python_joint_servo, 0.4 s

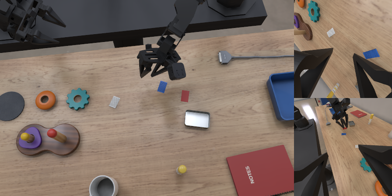R joints 32 -22 134 64 35 89, 306 -193 239, 29 79 -54, 96 -26 13, 66. L joints 44 21 95 15 34 51, 426 76 115, 27 -46 -85, -22 83 -52, 44. Camera 788 55 894, -34 1 -94, 11 99 -3
right.servo_j([0.555, -0.390, 2.342, 1.124, 0.617, 1.547])
right.gripper.move(0.066)
left.servo_j([0.767, 0.366, 1.657, 0.259, 0.593, 0.891])
left.gripper.move(0.044)

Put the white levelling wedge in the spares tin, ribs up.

left.servo_j([0.914, 0.685, 1.191, -0.153, 0.777, 0.789])
